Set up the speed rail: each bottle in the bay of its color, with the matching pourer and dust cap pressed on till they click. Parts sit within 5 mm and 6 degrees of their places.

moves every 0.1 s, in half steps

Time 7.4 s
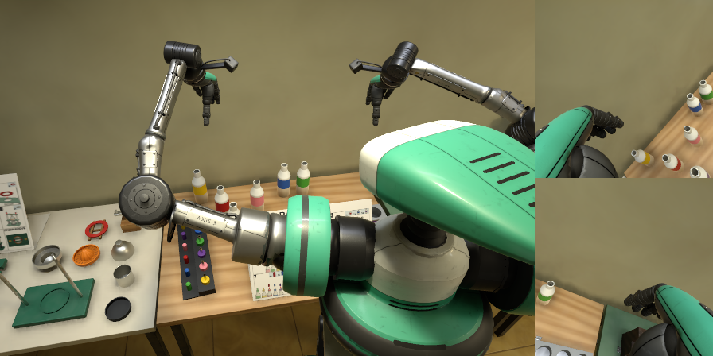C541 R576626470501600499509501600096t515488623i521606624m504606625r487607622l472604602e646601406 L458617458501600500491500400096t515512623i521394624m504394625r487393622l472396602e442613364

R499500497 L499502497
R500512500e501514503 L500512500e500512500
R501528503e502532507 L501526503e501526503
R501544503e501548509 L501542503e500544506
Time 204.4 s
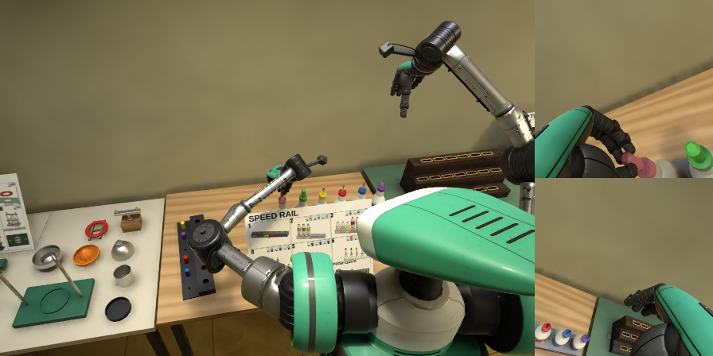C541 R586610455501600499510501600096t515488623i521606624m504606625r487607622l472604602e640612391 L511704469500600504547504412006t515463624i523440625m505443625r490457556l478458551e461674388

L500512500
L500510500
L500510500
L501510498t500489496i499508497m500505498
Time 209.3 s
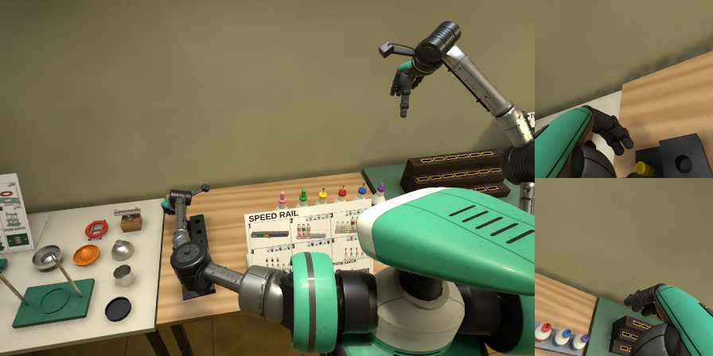C541 R586610455501600499510501600096t515488623i521606624m504606625r487607622l472604602e640612391 L413744473499600500559501419026t515474624i524433625m507433625r490460566l479461560e452678373

L502546496m500504500
L500540500t500497500i500504500m500504500
L499526502t500497500i500504500m500504500
L502512501i500504500m500504500
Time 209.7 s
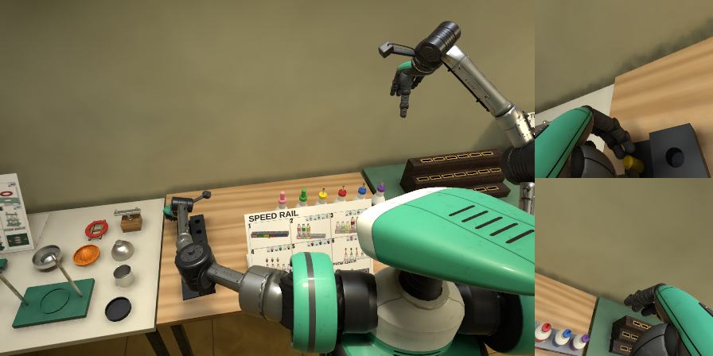C541 R586610455501600499510501600096t515488623i521606624m504606625r487607622l472604602e640612391 L413751473500600500559500419018t515471624i524437625m507437625r490460566l479461560e454681375

Lt500497500i500504500m500505500
Lt500497500i500504500m500505500
Lt500497500i500504500m500505500
Lt500501500i500504500m499500500
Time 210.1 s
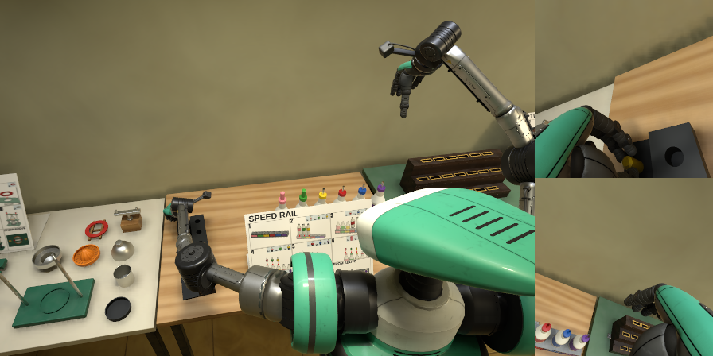C541 R586610455501600499510501600096t515488623i521606624m504606625r487607622l472604602e640612391 L413752473499600500559501419011t515469624i524442625m507442626r490460566l479461560e454681375

Li500505500
Li500505500m500499499
Li500505500
Lt500495499i499501499m500503499r500500499l500500499
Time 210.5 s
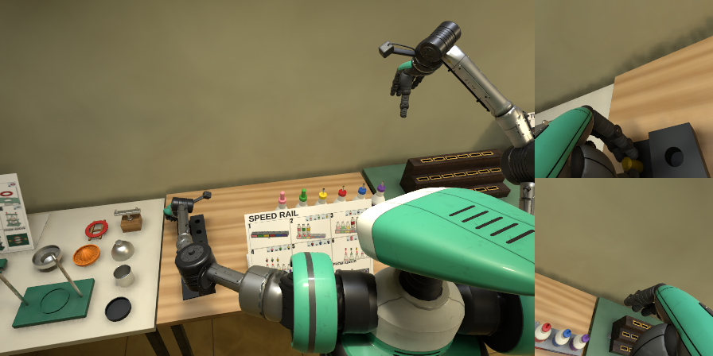C541 R586610455501600499510501600096t515488623i521606624m504606625r487607622l472604602e640612391 L413752473499600500559501419011t515470624i524447626m506441625r490460566l479461560e454681375

Lt501490498i498502498m500505499r500500497l500500497
Ll501500497
Lt501491498i499504498m500505498r500500497
Lt501490497i499506498m500506497r500500497l501499497
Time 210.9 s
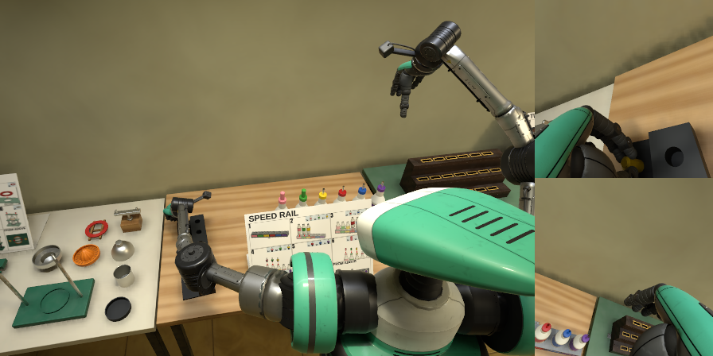C541 R586610455501600499510501600096t515488623i521606624m504606625r487607622l472604602e640612391 L413752473499600500559501419008t515467624i523447625m506442625r490460563l479461557e454681375

Lt501488497m499507497
Lr500500497
L500496500r500499497l500500498
L500482500m500507497l500500498
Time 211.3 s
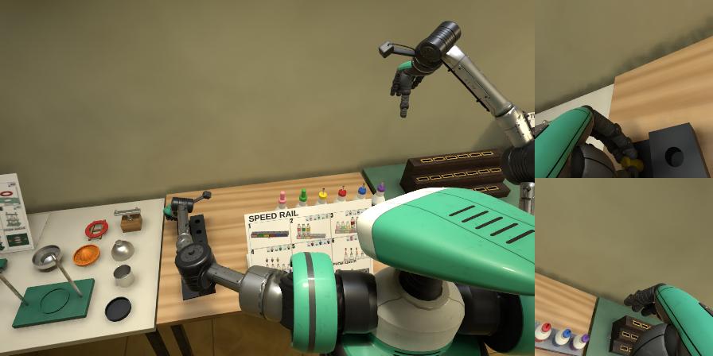C541 R586610455501600499510501600096t515488623i521606624m504606625r487607622l472604602e640612391 L413751473499600500559501419007t515467624i524447625m505442625r490460559l479460554e454681375

L501462498500502500500
L507436499498506499500t500489496r500499498l500499498
L518414499498510499500
L535404500500510500500t500488496m500508496
